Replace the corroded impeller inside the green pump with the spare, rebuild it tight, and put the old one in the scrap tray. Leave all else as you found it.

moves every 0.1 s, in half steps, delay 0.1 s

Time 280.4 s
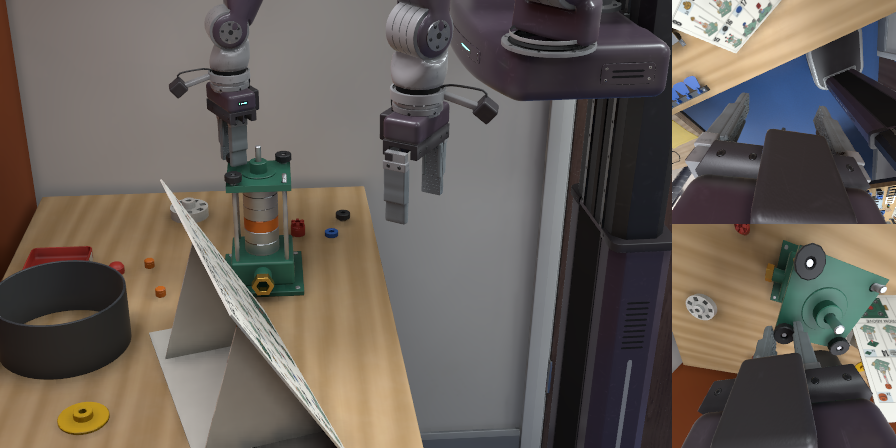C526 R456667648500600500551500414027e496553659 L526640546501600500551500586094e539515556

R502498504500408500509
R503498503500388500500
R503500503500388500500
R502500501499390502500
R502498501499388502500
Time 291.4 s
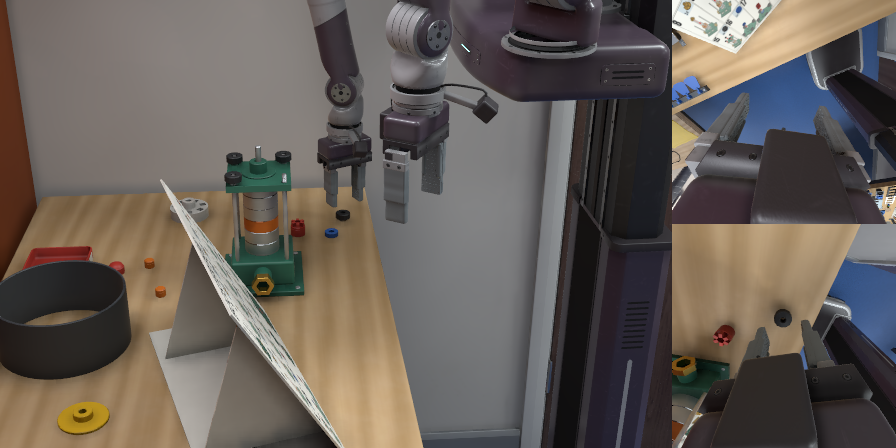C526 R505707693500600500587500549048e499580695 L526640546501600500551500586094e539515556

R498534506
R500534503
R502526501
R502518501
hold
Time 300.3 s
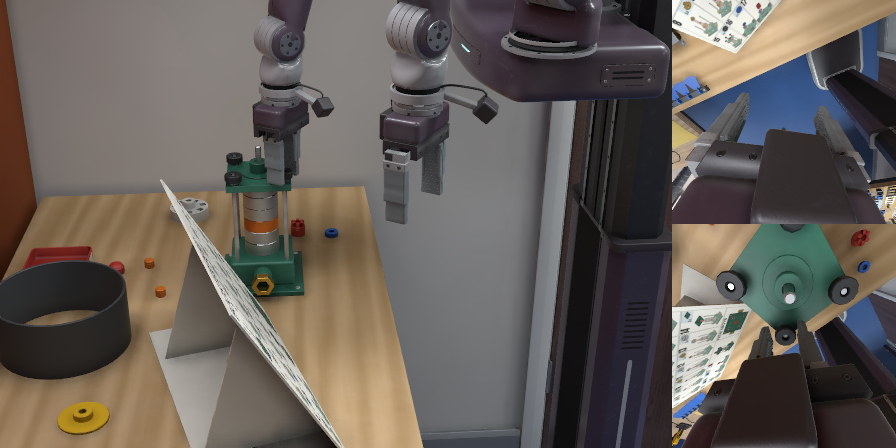C526 R478666628500600500528500596037e506546644 L526640546501600500551500586094e539515556

R502498504500390500500
R502498501500390500500
R502498501500388500500
R502498501500388500500
R503498503500388500500
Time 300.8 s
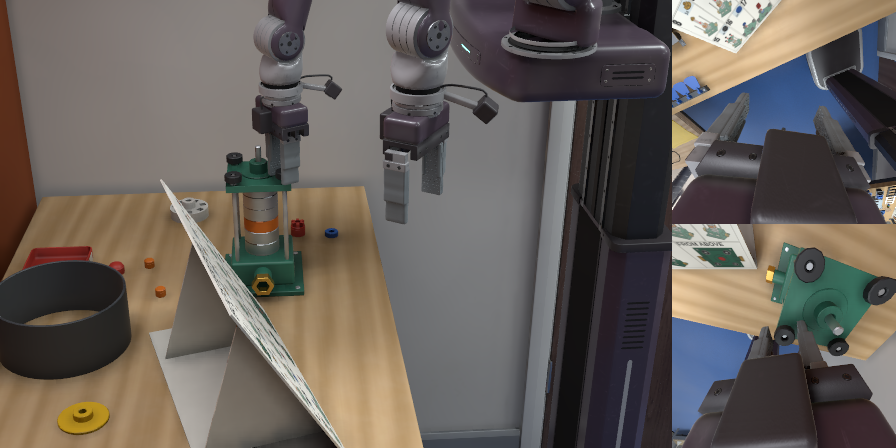C526 R478666628500600500432500573037e506546644 L526640546501600500551500586094e539515556

R502500504500390500500
R502500504502388501500
R502498501502390501500
R502498501500390500500
R502498501500390500500
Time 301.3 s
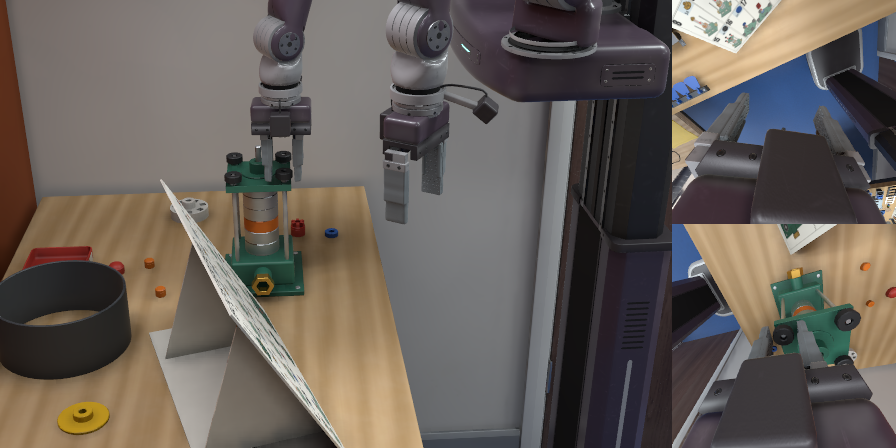C526 R478666628500600501402500479037e506546644 L526640546501600500551500586094e539515556

R503498503499390502500
R503498503499388502500
R502498504500388500500
R500498503500388500500
R502500501500390500500
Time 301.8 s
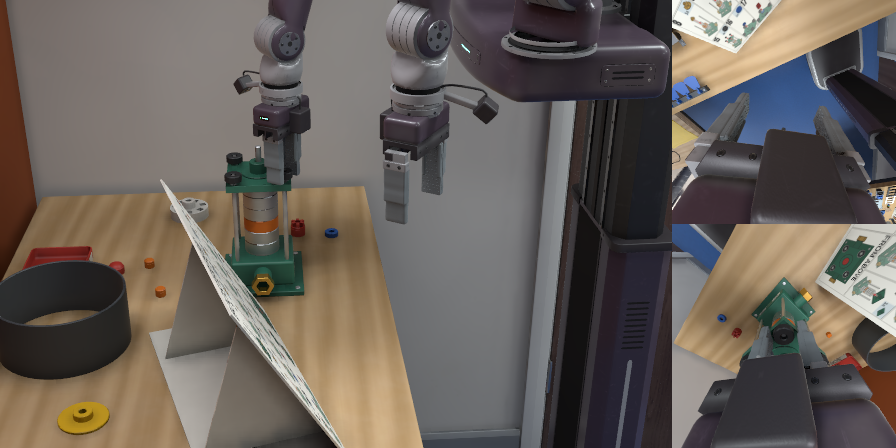C526 R479666628500600500467500406037e506546644 L526640546501600500551500586094e539515556

R502500501499406502482
R502498501499480502500
R503498503500562500500
R503498503500604500500
R500498503500612500500
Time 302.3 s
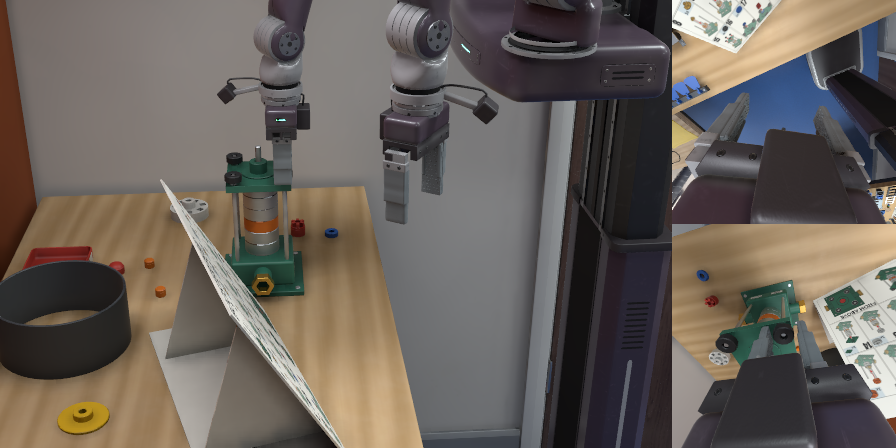C526 R479666628500600500484500401037e506546644 L526640546501600500551500586094e539515556

R500498503500610500500
R500498500500610500500
R500498500500612500500
R500498500500612500500
R500498500498612499500
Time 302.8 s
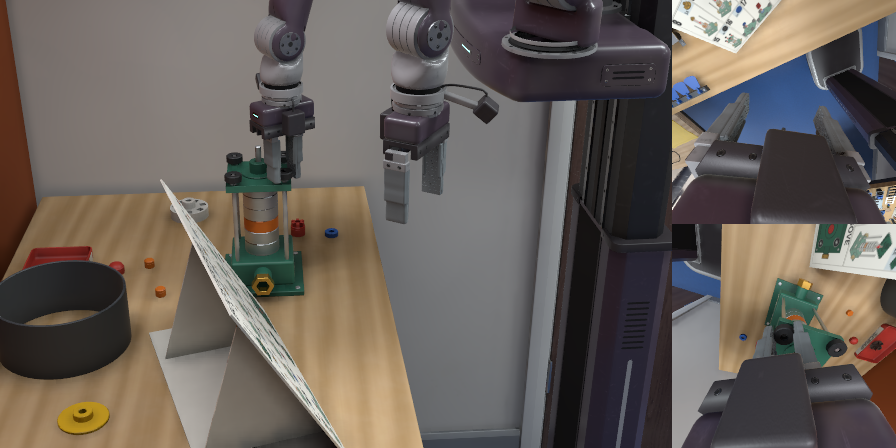C526 R479666628500600501407500463028e506546644 L526640546501600500551500586094e539515556

R500498500498612499500
R500498500500612500500
R500498500500612500500
R500498500498612499500
R500498500497612500500
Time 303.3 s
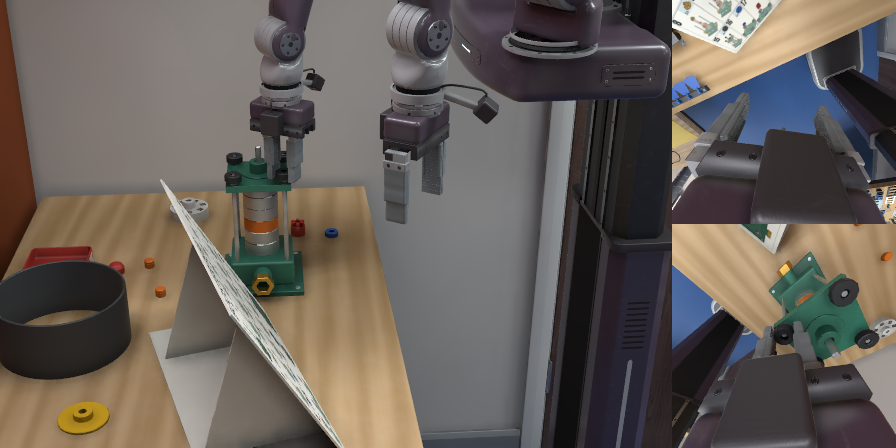C526 R479666628500600501420500561028e506546644 L526640546501600500551500586094e539515556

R499498502499610502500
R499498502497610500500
R499498502497612500500
R499498502499612502500
R499498502499612502500
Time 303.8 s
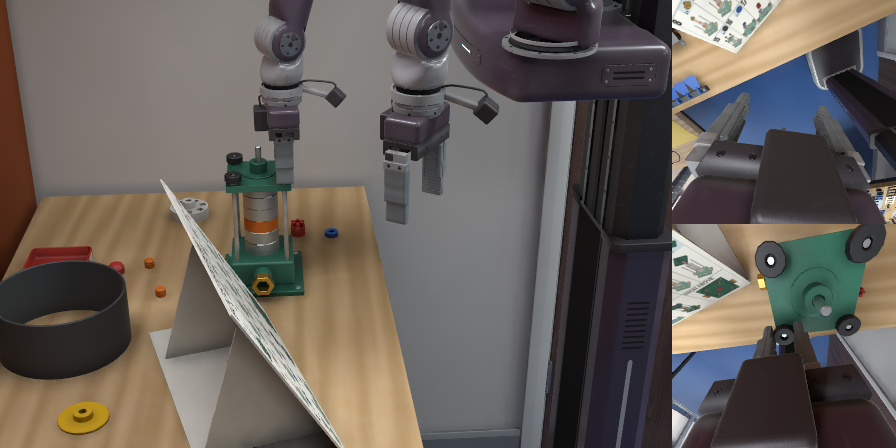C526 R479666628500600500510499599028e506546644 L526640545501600500551500586094e539515556

R499498502499612502500
R499498502499612502500
R499498502499610502500
R499498502499610502500
R499498502499610502500
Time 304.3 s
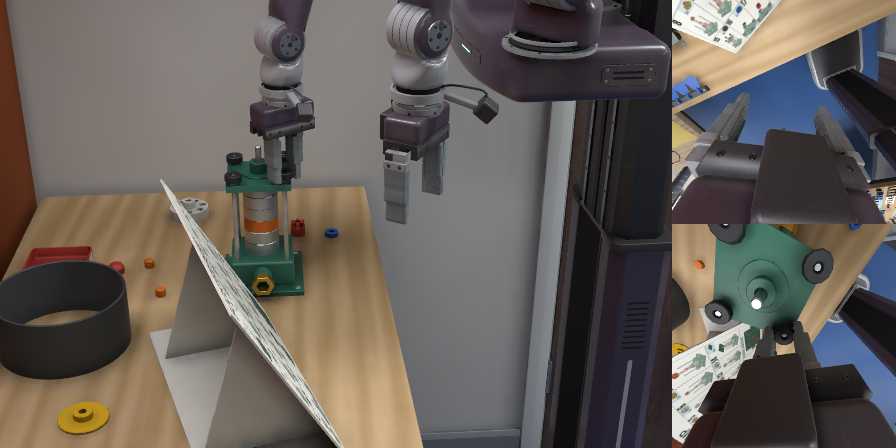C526 R479667628500600500591499542028e506547644 L526640546501600500551500586094e539515556

R499498502499612502500
R499498502499612502500
R499498502499610502500
R499498502499602502500
R499498502499566502500
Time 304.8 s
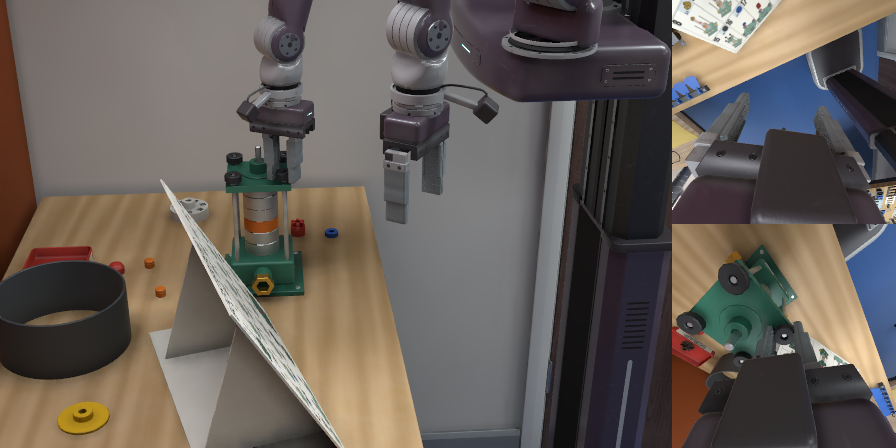C526 R479667628500600500583500445028e506547644 L526640546501600500551500586094e539515556

R500498503499524502500
hold
R500498503500500500500
hold
hold
R500498503500454500510
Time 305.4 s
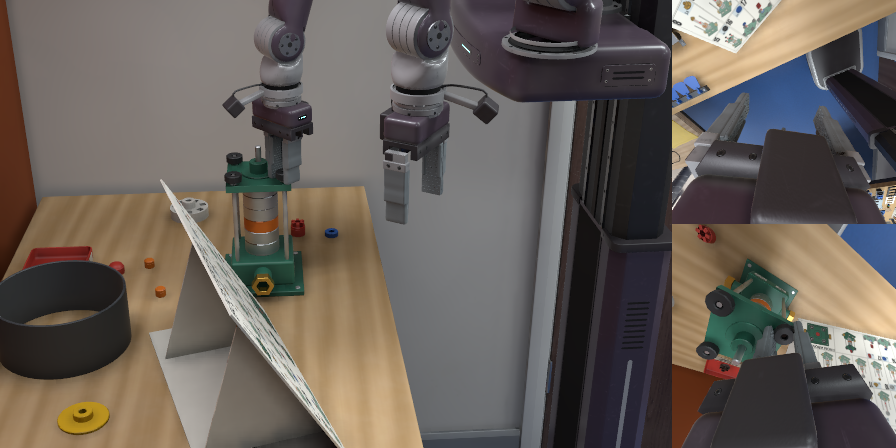C526 R479667628500600500571500429028e506547644 L526640546501600500551500586094e539515556

R500498503500408500509
R500498503500388500500
R502500501500386500500
R502498501499388502500
R503498503499390502500
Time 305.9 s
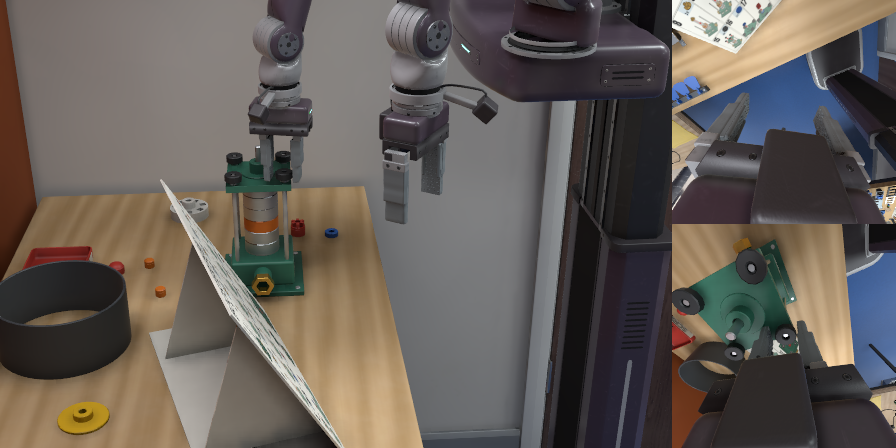C526 R478667628500600500600500505037e506547644 L526640546501600500551500586094e539515556

R503498503500388500500
R503500503500390500500
R502498501500388500500
R502498501500390500500
R503498503502390501500
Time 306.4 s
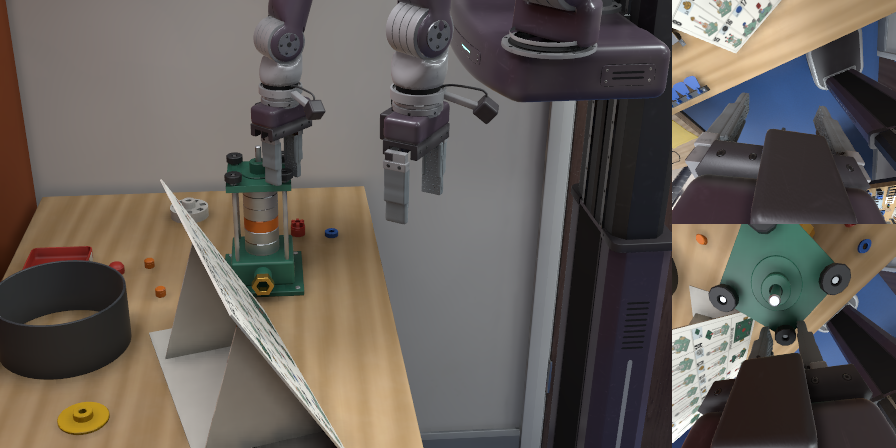C526 R478667628500600500547500588037e506547644 L526640546501600500551500586094e539515556

R503500503502388501500
R503498503500390500500
R503498503500390500500
R502498504500388500500
R500500503500388500500
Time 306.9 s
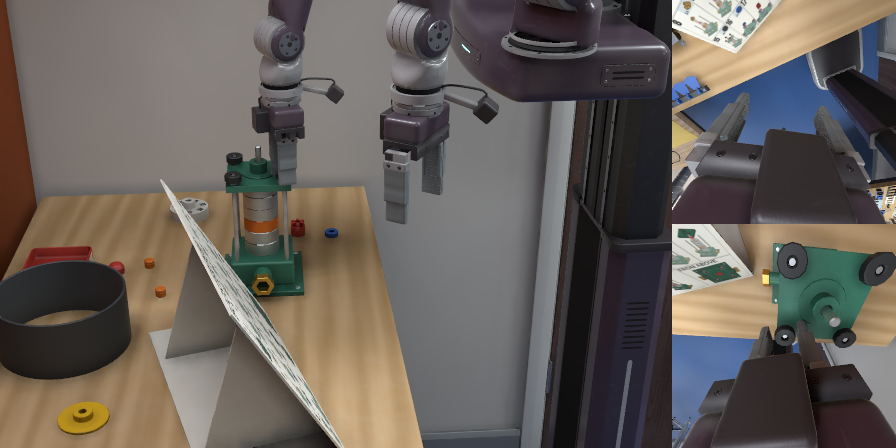C526 R479667628500600500448500586037e506547644 L526640546501600500551500586094e539515556

R502498501500390500500
R503498503500388500500
R503498503500390500500
R502498501500390500500
R502498501499388502500
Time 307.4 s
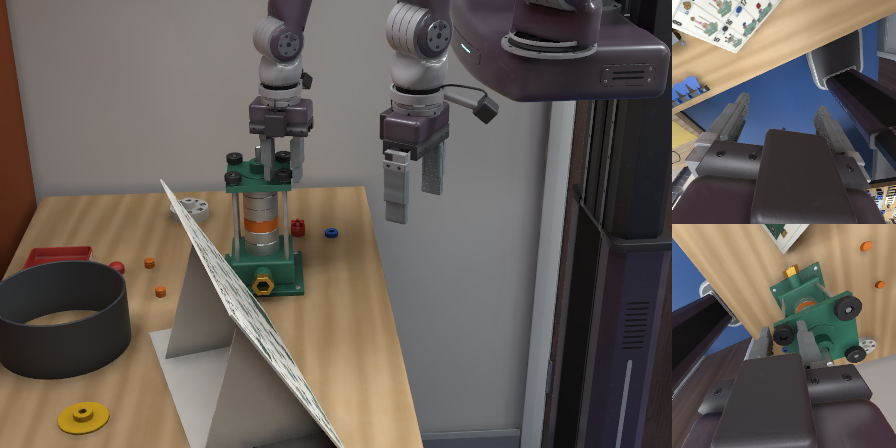C526 R479667628501600500400501500037e506547644 L526640546501600500551500586094e539515556

R502498504499390502500e495496496 Le502500501
R502500504500390503500
R500500503500388503500
R502498501500388500500
R502496501500388500500
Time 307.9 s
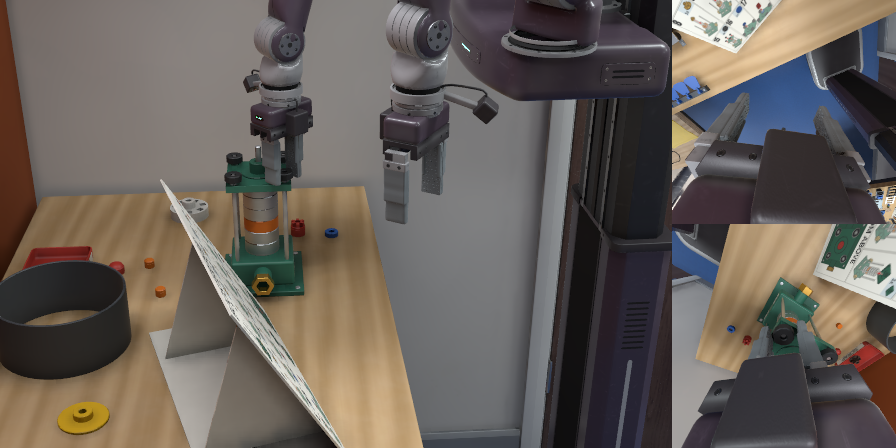C526 R478667628500600500449500414037e506546644 L526640546501600500551500586094e539515557

R502498501500390500500
R502500501500404500483
R503498503499480502500
R503498503499564502500
R502498501500604500500
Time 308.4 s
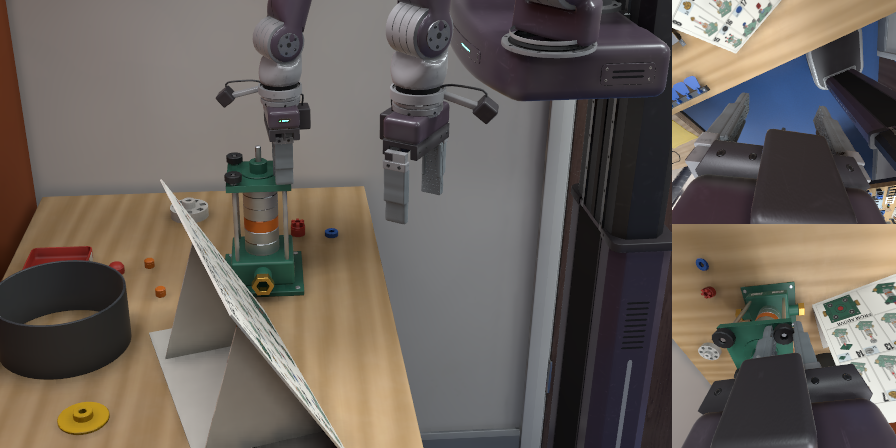C526 R478667628500600500504500400027e506546644 L526640546501600500551500586094e539515557

R502498501500612500500
R502498501500612500500
R503498500500614500500
R501498498498612499500
R501498498498612499500
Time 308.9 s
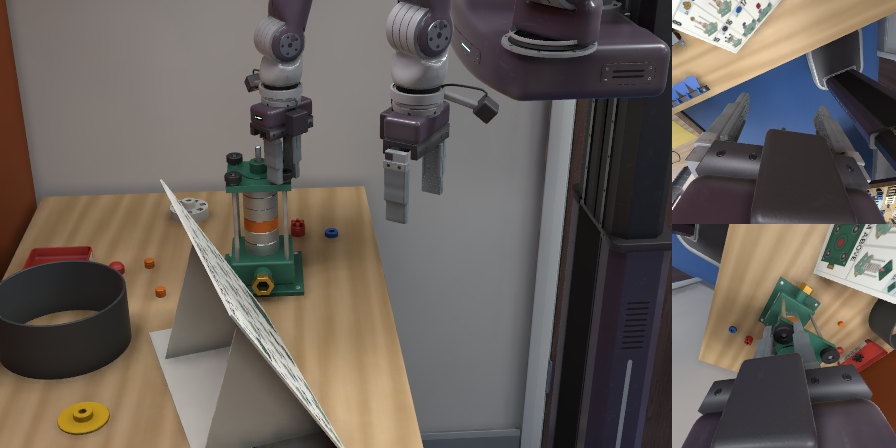C526 R479667629500600501417500445027e506546644 L526640546501600500551500586094e539515557

R501498498500612500500
R501498498500612500500
R500498497500612500500
R498498499497612500500
R498498499497612500500
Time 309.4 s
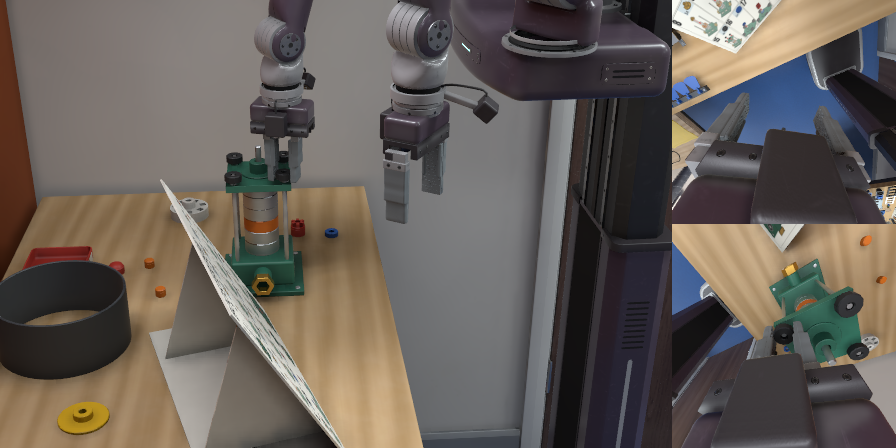C526 R479667629500600501409500542027e506547644 L526640546501600500551500586094e539516557

R498498499499612502500
R498498499500612500500
R497498500499614502500
R497498500499612502500
R497498500499612502500
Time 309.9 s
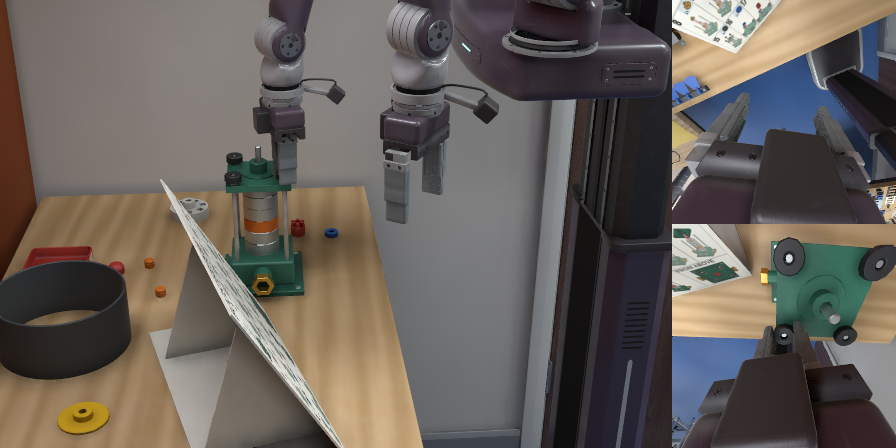C526 R479667628501600501490500600027e506547644 L526640546501600500551500586094e539516557

R497498500499612502500
R496498502499612502500
R496498502499612502500
R497498503499612502500
R497498503499612502500
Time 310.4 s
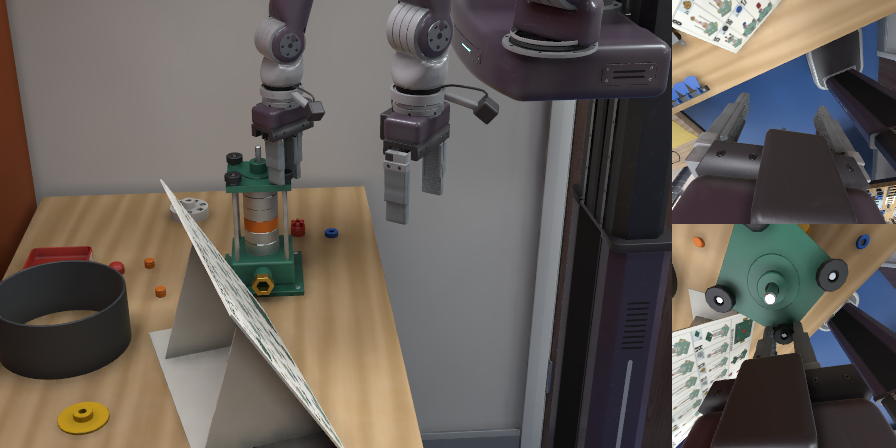C526 R479667628501600500580499560027e506547644 L526640545501600500551500586094e539515557

R497498503499612502500
R497498503500612500500
R499498504500612500500
R499498504500612500500
R499498504500606500500
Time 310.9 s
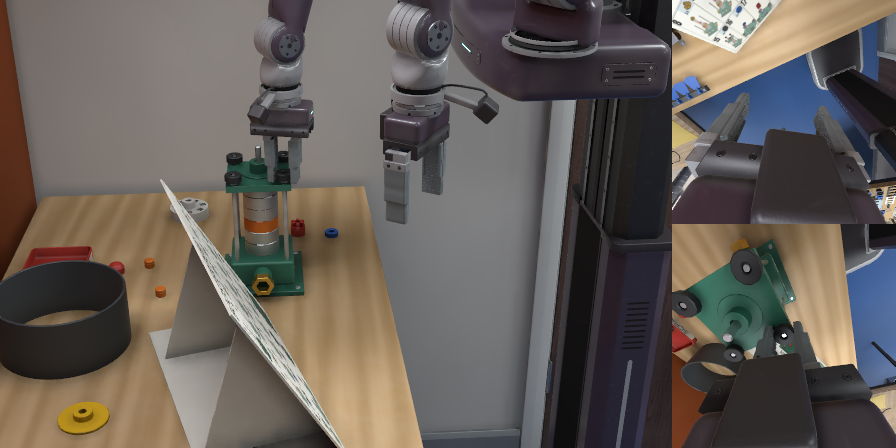C526 R479667628500600500593500463027e506547644 L526640546501600500551500586094e539515557

R500498503500566500500
R500498503500524500500
R500498503500506500500
hold
hold
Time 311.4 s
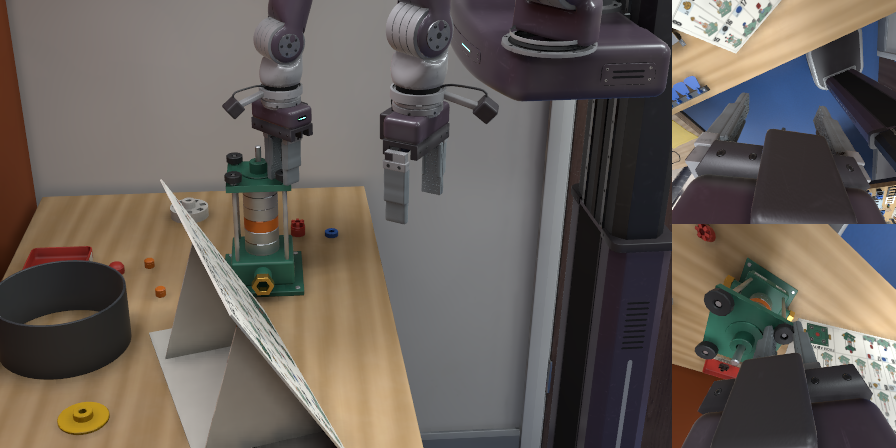C526 R479667628500600500571500429027e506547644 L526640546501600500551500586094e539515557

R502498504500454500510
R502498504500408500509
R502498504500390500500
R502498501499390502500
R502498501499390502500
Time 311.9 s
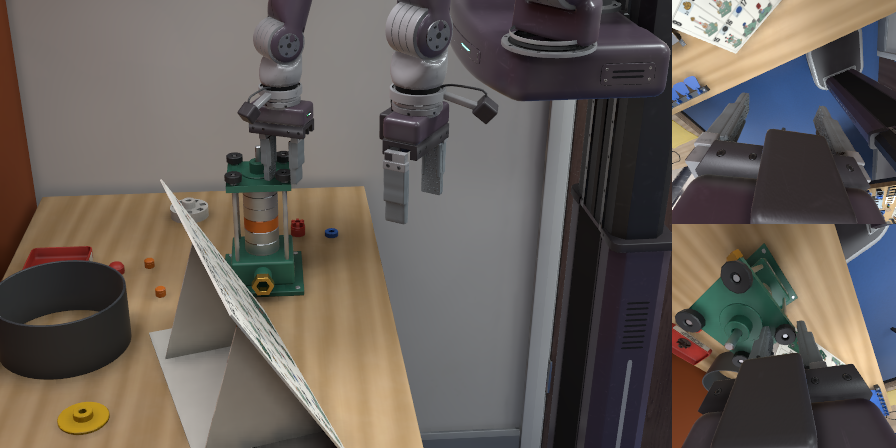C526 R478667628500600500599500485036e506547644 L526640546501600500551500586094e539515557

R502498501500388500500
R502498501500388500500
R502498501500390500500
R503498503500388500500
R503498503500390500500
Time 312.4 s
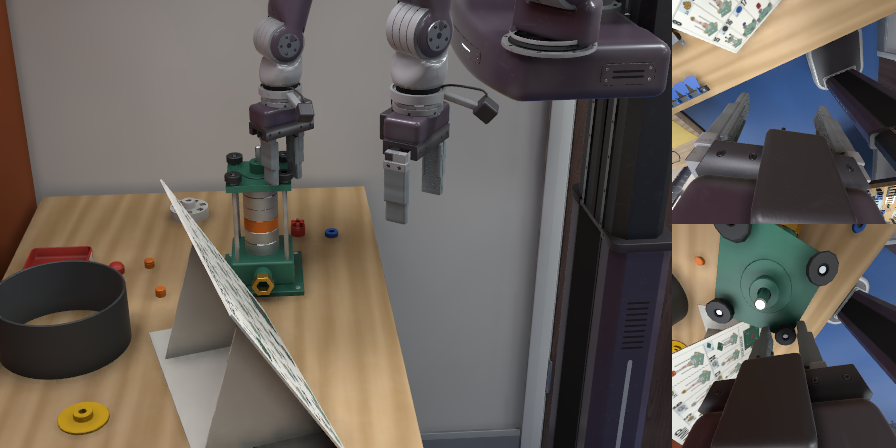C526 R478667628500600500564500577036e506547644 L526640546501600500551500586094e539515557

R502498501499388502500
R500498503499388502500
R502498504502390501500
R503498503502388501500
R502498501500390500500
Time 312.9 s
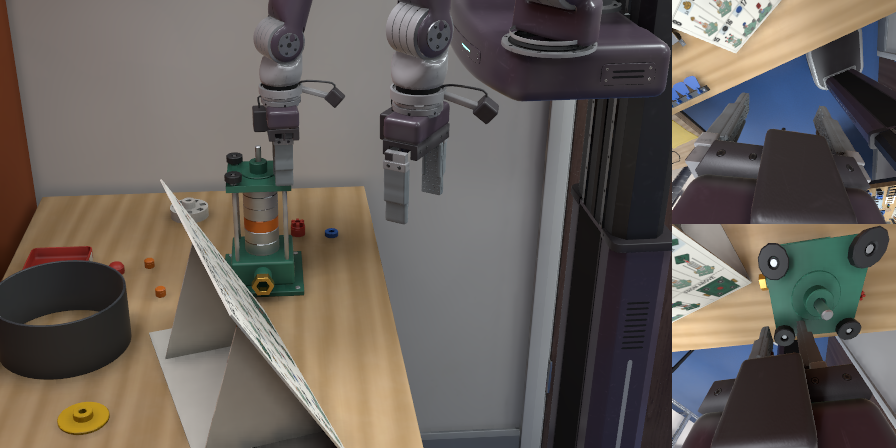C526 R478667628500600500467500594036e506547644 L526640546501600500551500586094e539515557

R502500501500390500500
R502500501500390500500
R503498503500388500500
R502498504500388500500
R502498504502390501500
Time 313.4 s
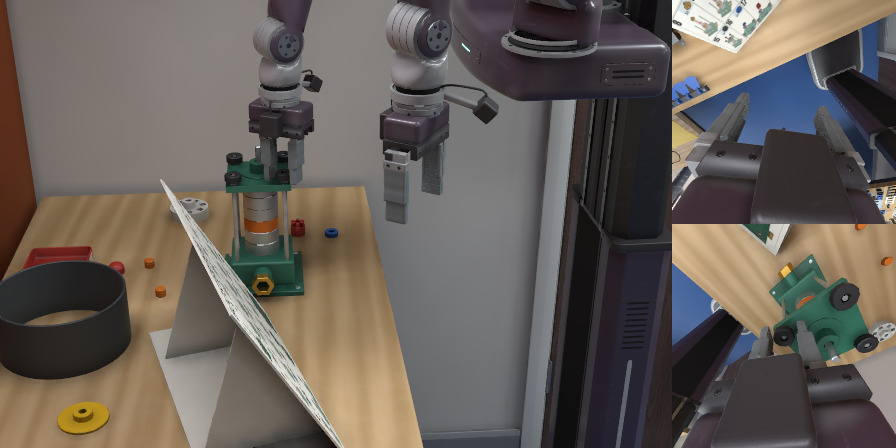C526 R478667628501600500402501521036e506547644 L526640546501600500551500586094e539515557

R503498503500388503500
R502498501499388502500
R502498501500390500500
R502498501500390500500
R502498501500390500500
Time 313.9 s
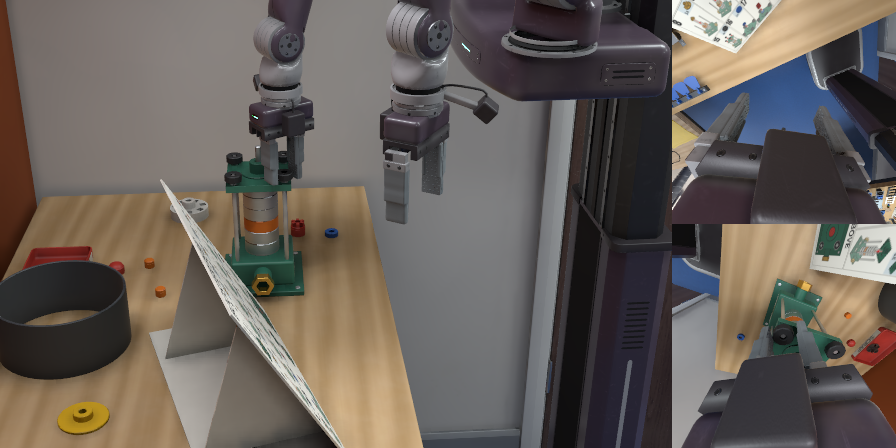C526 R478667628500600500432500426036e506547644 L526640546501600500551500586094e539515557

R502500504500390500500
R502500504499390502500
R503498503499404502483
R502498501500480500500
R502498501500562500500
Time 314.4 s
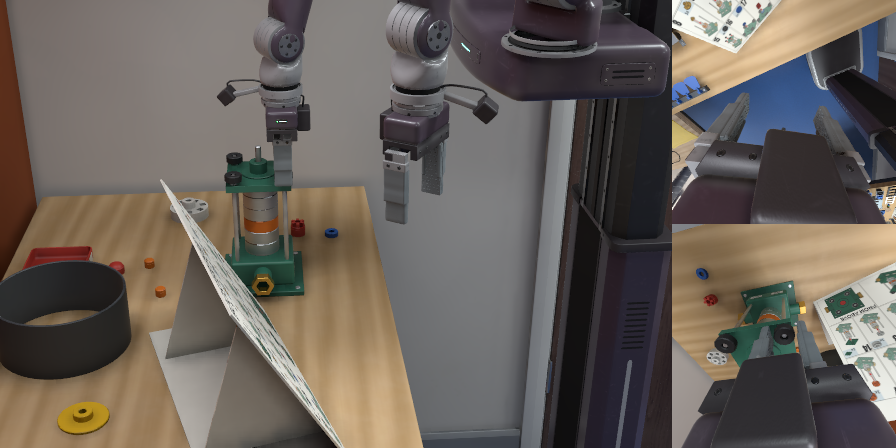C526 R479667628500600500516500401028e506547644 L526640546501600500551500586094e539515557

R502498501500604500500
R502498501500612500500
R502498501500612500500
R502498501500612500500
R500498500500612500500
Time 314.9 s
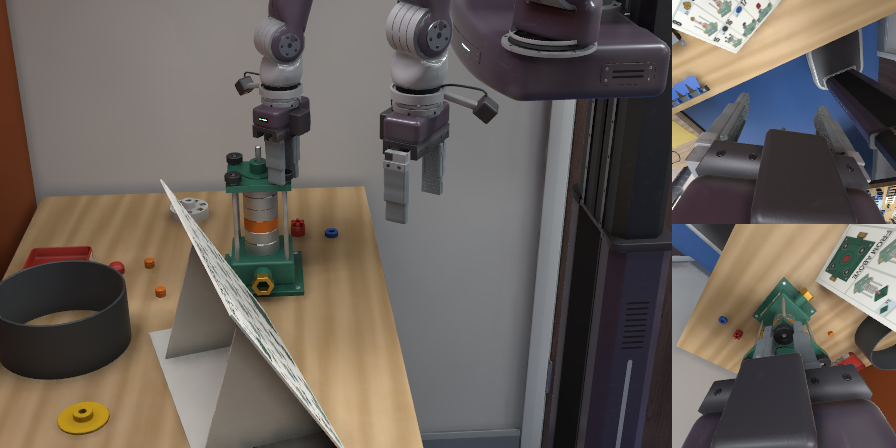C526 R479667628500600500430500429027e506547644 L526640546501600500551500586094e539515557

R500498500500610500500
R500498500500612500500
R500498500500610500500
R500498500498612499500
R498498499498610499500
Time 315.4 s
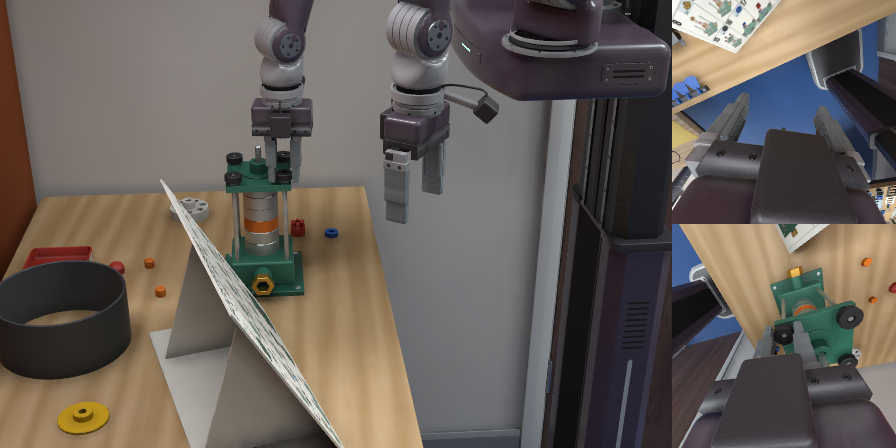C526 R479667629500600501403500524027e506547644 L526640546501600500551500586094e539516557

R498498499498610499500
R498498499497612500500
R498498499499610502500
R497498500499610502500
R497498500499610502500
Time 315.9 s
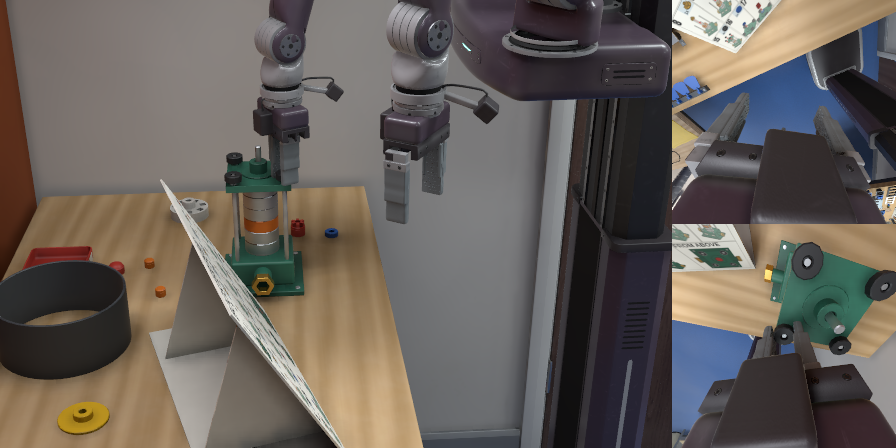C526 R479667628500600501470500595027e506547644 L526640546501600500551500586094e539516557

R497498500499612502500
R497498500499612502500
R497498500499612502500
R496498502499612502500
R497498503499610502500
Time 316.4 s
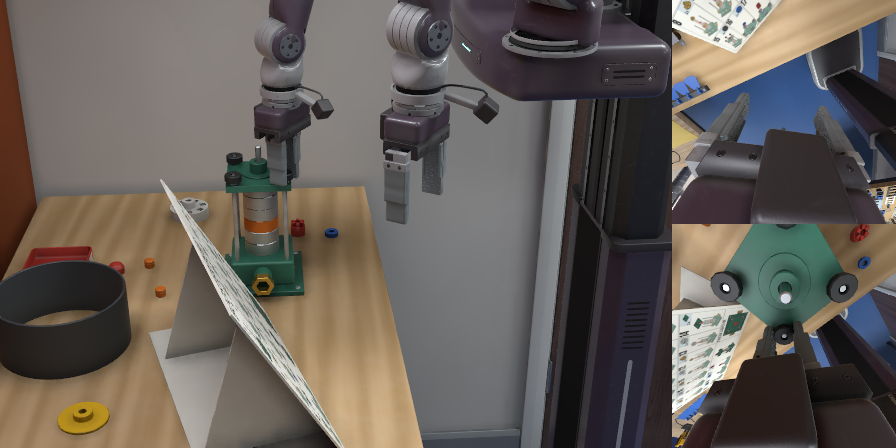C526 R479667628500600500566499575027e506547644 L526640546501600500551500586094e539516557

R497498503499610502500
R497498503499610502500
R497498503499610502500
R497498503500610500500
R500498503500612500500
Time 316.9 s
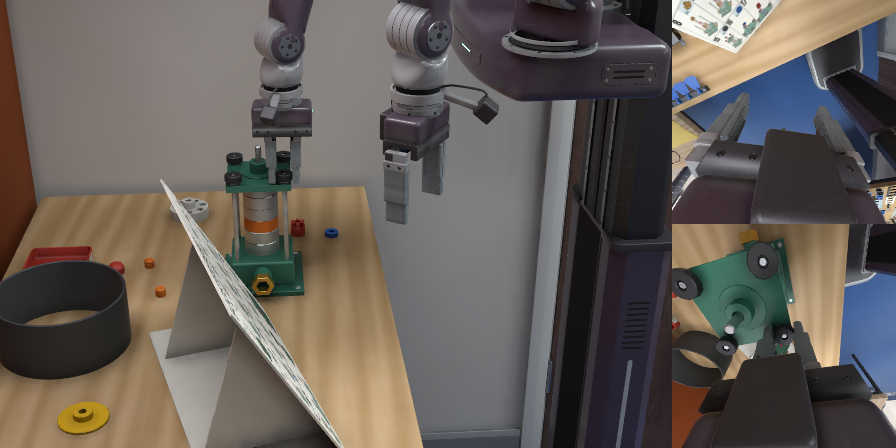C526 R479667628500600500598500482027e506547644 L526640546501600500551500586094e539515557

R500498503500598500510
R500498503500526500509
R500498503499450502500
R502498501499410502500
R503498503500402500500
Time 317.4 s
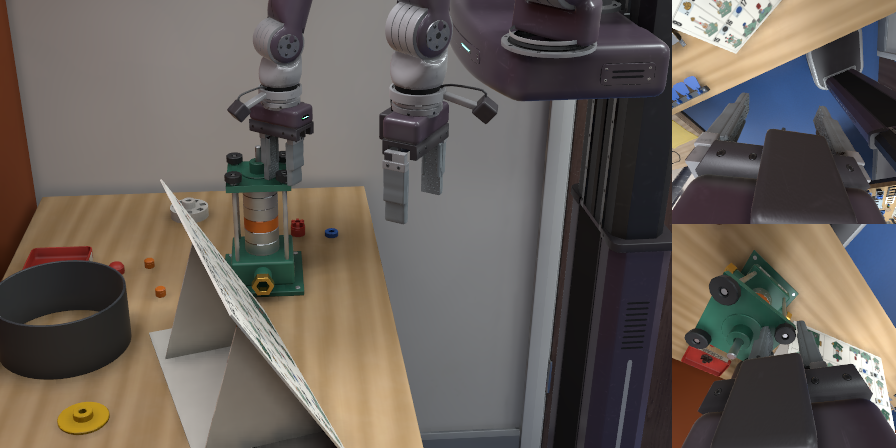C526 R478667628500600500591500459036e506547644 L526640546501600500551500586094e539515557

R503498503502402501500
R502498501500418500483e494498495 Le502500501
R502498501500488500500
R499498502500564500500
R499498502500602500500
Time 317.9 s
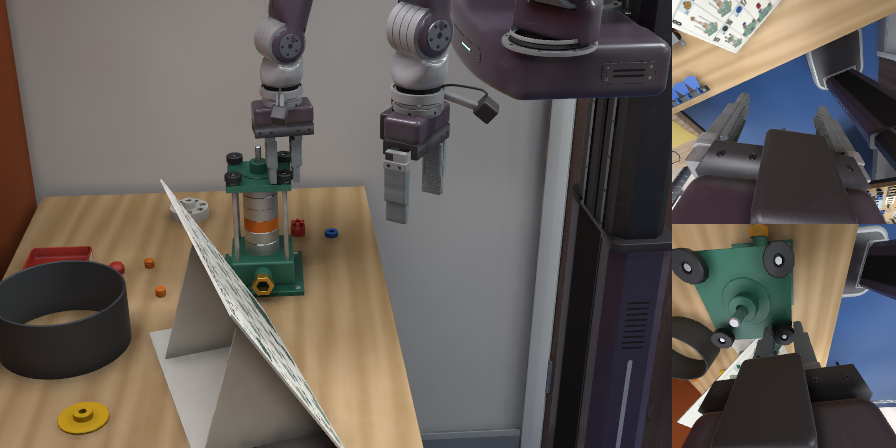C526 R479667628500600500600500507027e505547643 L526640546501600500551500586094e539516557

R499498502499606502500
R499498502499568502500
R499498502499526502500
hold
hold
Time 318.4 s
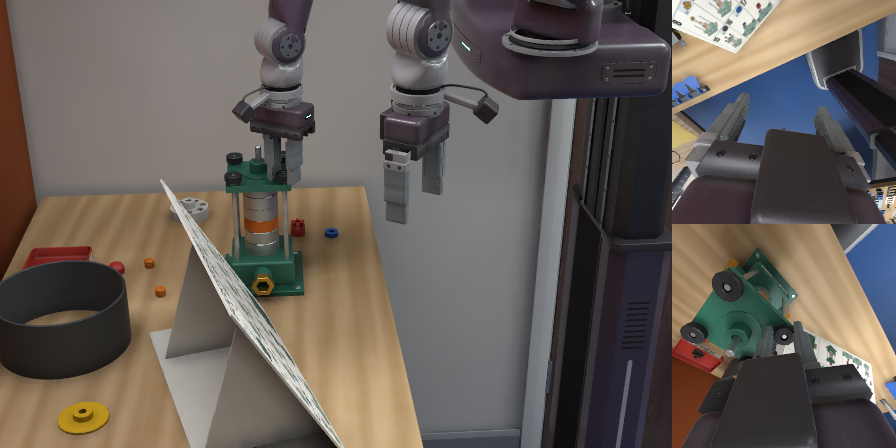C526 R479667628500600500587500451027e505547644 L526640546501600500551500586094e539516557

R499498502500504500511
hold
hold
hold
R503494503
